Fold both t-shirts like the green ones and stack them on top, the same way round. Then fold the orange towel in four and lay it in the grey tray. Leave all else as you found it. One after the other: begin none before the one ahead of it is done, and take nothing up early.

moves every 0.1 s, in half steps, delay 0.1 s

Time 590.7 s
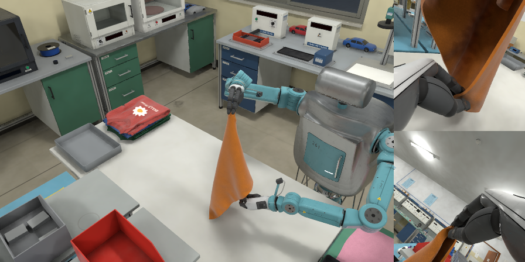C537 R528663498473550418484414452000t516540625i520554625m505554626e542702608 L542773495459547578589500546000t514463625i521451625m504452625e652749443

R520500453500490500500 L521500457500490500500 B498498478
R518500450500492500500 L521502455500490500500 B498498477
R518500448500492500500e499488457 L522500453500490500500 B498499477
R520498449498490502500 L524500453500490500500 B498499476
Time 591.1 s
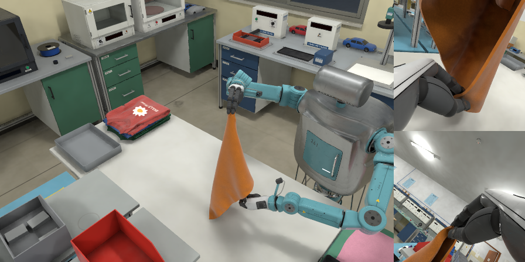C537 R528663498473551418484414452000t516540625i520554625m505554626e544701609 L542773495459547578589500547000t514463625i521451625m504452625e651750442

R523500447498490502500 L524500453500490500500 B497498476
R521502447500490500500 L524502453500492500500e536494479 B497498476
R520500449500490500500 L524500453500492500500e536490477 B498498476
R521498447500490500500 L524500451500490500500 B498498475
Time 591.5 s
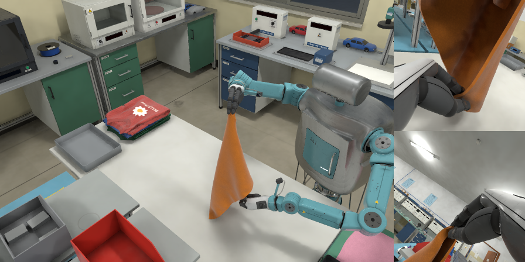C537 R528663498472550418484413452000t516540625i520554625m505554626e548699610 L542773495459547578589500546000t514463625i521451625m504452625e651751441

R521500445500490500500 L524502451500490500500 B498498475
R521500447500490500500 L524498451500490500500 B498498476
R523498447500490500500 L524500451500490500500 B498498476
R521498447500490500500 L522500451500490500500 B498498476
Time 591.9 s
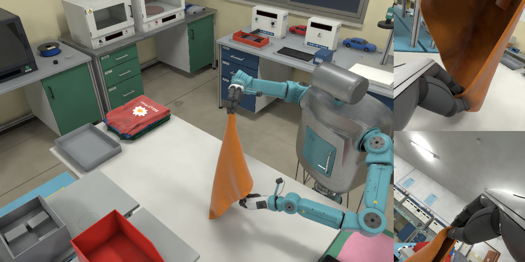C537 R528663498473550418484414452000t516540625i520554625m505554626e552698610 L542773495459547578589500546000t514463625i521451625m504452625e650750439

R520500449498490500500 L522500453500490500500 B498498476
R520500451498490500500e505488458 L521500455500490500500 B498498476
R518500450500492500500 L521500455500490500500 B498499477
R518498450500492502500 L523500455500492500500 B498499478
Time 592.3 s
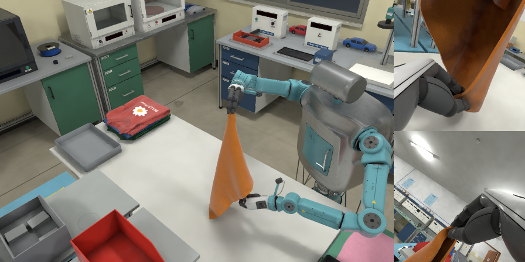C537 R528663498473550418484414452000t516540625i520554625m505554626e556696611 L542773496459547578589500546000t514463625i521451625m504452625e649749439

R518500450500492500500 L521500455500492500500 B498498478
R517500454500492500500 L521502459500492500500 B498498479
R517500458500492500500 L518500460500492500500 B498498479
R517500456500492500500 L518500460500492500500 B498498480
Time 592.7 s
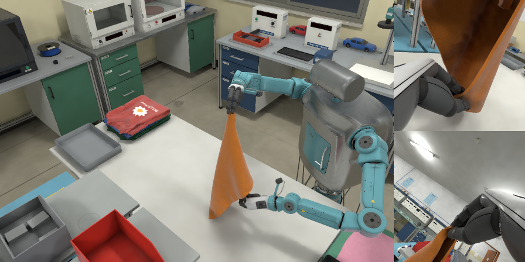C537 R528663498472550418484414452000t516540625i520554625m505554626e561695610 L542773496459547578589500546000t514463625i521451625m504452625e649748438

R517498456500492500500 L518500462500492500500 B498499481
R515498460500492500500 L518500464500492500500 B498499482
R514500462500492500500 L518500464500492500500 B498499483
R514500466498494500500 L515500468500494500500 B499499484
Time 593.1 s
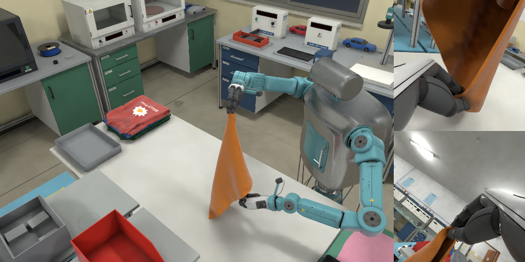C537 R528663498472551418484414452000t516540625i520554625m505554626e566694608 L542773496459547578589500546000t514463625i521451625m504452625e649746438

R511500467498494500500 L513500470500494500500e520484487 B499499484
R509500467500494500500 L513500472500494500500 B499499485
R511500471 L512500474500494500500 B499499487
R512498474500496502500 L512500478500496500500 B499499489
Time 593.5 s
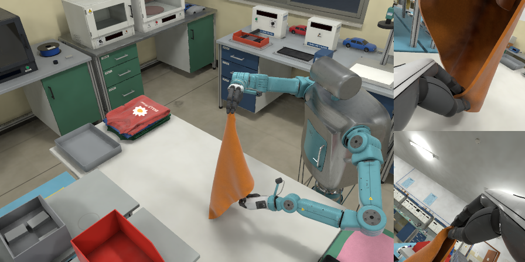C537 R528663498473550418484414452000t516540625i520554625m505554626e570695606 L542773496459547578589500546000t514463625i521451625m504452625e648744437

R510500477500496502500 L509500479500496500500 B499499489
R505500479500496500500 L509500481500496500500 B499499490
R505500483500496500500 L509500483500496500500 B499499492
R506500485 L506500485 B499499493
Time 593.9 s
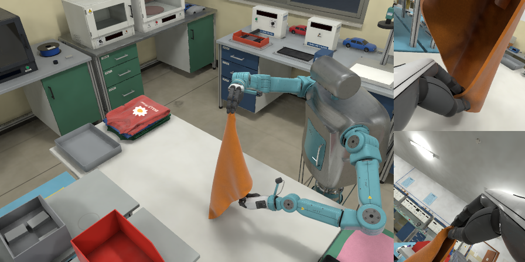C537 R528663499472550418484414452000t516540625i520554625m505554626e573695605 L542773496459547578589500546000t514463625i521451625m504452625e647742437

R504500488500498500500 L506500489500498500500 B500500494
R504498490 L503500492 B500500496
R501500492 L503502494 B500500497
R503500496 L501500496
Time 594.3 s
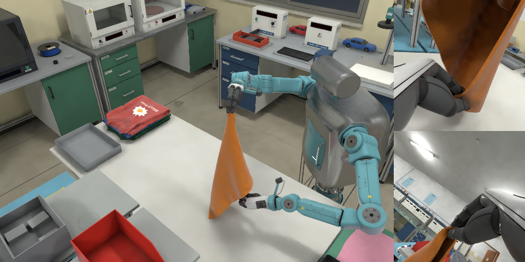C537 R528663499472550418484414452000t516540625i520554625m505554626e574695603 L542773496460547578589500546000t514463625i521451625m504452625e647741437

hold
L500500500
hold
R500498500500498500500
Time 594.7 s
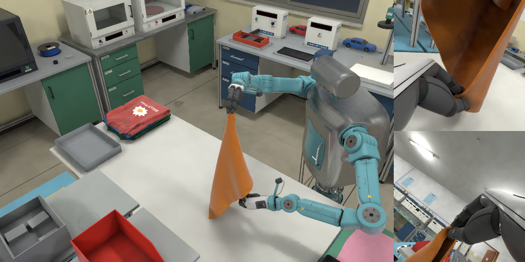C537 R528663499472550418484414452000t516540625i520554625m505554626e575695604 L542773496460547579589500546000t514463625i521451625m504452625e647741437

hold
hold
hold
R500500500
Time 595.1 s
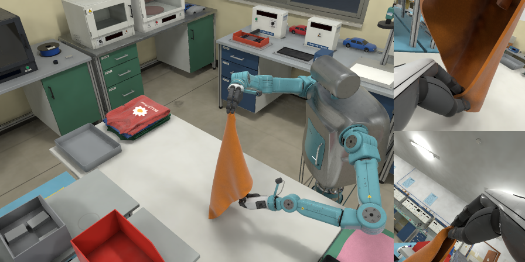C537 R528663498472550418484414452000t516540625i520554625m505554626e575695603 L542773496460547578589500546000t514463625i521451625m504452625e647741437

hold
B500500497
B499499485
B498497468
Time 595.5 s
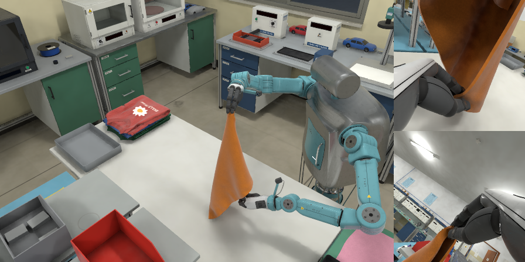C537 R527663499472550418484414452000t516540625i520554625m505554626e575696603 L542773497460547579589500545000t514463625i521451625m504452625e647741437

B497496452
B497495442
B497495440
B497496447
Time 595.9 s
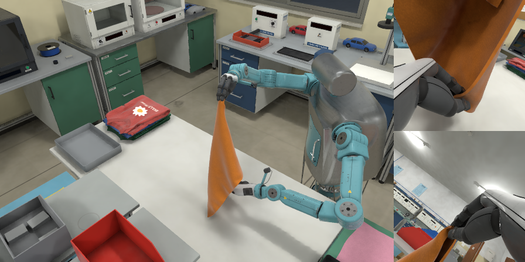C537 R519663524460550424477414455000t516540625i520554625m505555626e581696617 L533773519473547584595500531000t514463625i521451625m504453625e630741443

B497497460
B498498478
hold
hold
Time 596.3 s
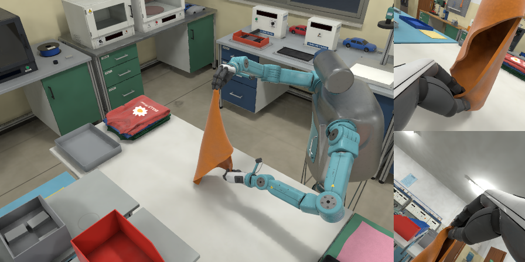C537 R517663542452550428473414458000t516540625i520554625m505555626e589696630 L530773535482547586598500521000t514463625i521452625m504453625e616741451

hold
hold
hold
R500500500
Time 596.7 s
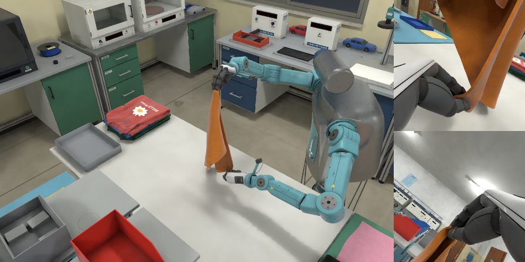C537 R517663541452550428473414458000t516540625i520554625m505555626e589696630 L530773535481547586598500521000t514463625i521452625m504453625e616741451

hold
hold
hold
hold
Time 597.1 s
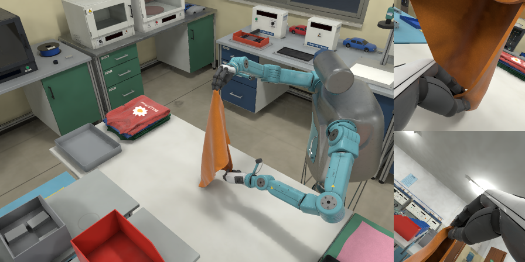C537 R517663541452550428473414458000t516540625i520554625m505555626e589696630 L530773535481547586598500521000t514463625i521452625m504453625e616741451

hold
hold
hold
hold
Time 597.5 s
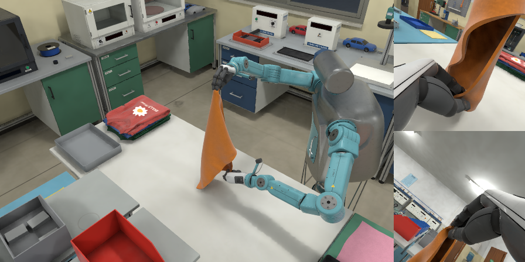C537 R517663541452550428473414458000t516540625i520554625m505555626e589696630 L530773535481547586598500521000t514463625i521452625m504453625e616741451

hold
hold
hold
hold
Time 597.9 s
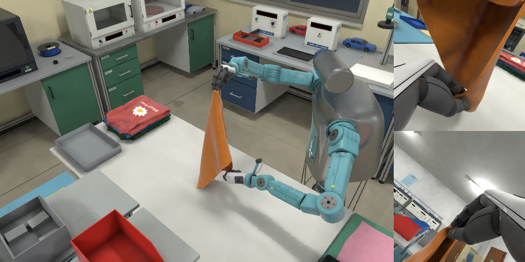C537 R517663541452550428473414458000t516540625i520554625m505555626e589696630 L530773535481547586598500521000t514463625i521452625m504453625e616741451

hold
hold
hold
hold
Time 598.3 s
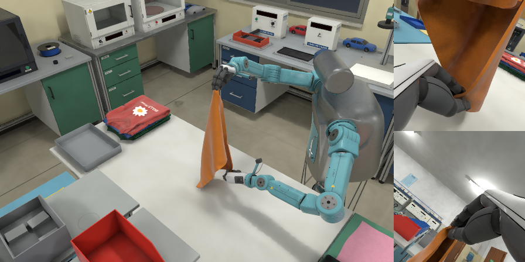C537 R517663541452550428473414458000t516540625i520554625m505555626e589696630 L530773535481547586598500521000t514463625i521452625m504453625e616741451

hold
hold
hold
hold
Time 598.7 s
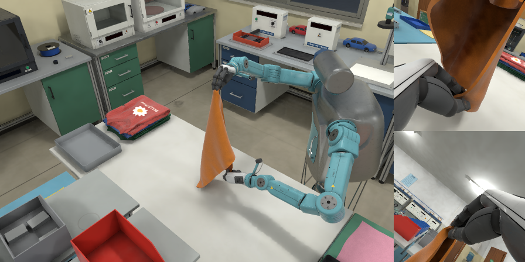C537 R517663541452550428473414458000t516540625i520554625m505555626e589696630 L530773535481547586598500521000t514463625i521452625m504453625e616741451

hold
hold
hold
hold
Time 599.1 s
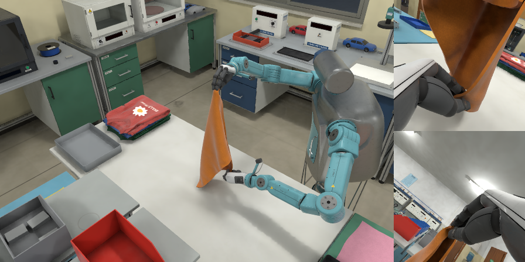C537 R517663541452550428473414458000t516540625i520554625m505555626e589696630 L530773535481547586598500521000t514463625i521452625m504453625e616741451

hold
hold
hold
hold
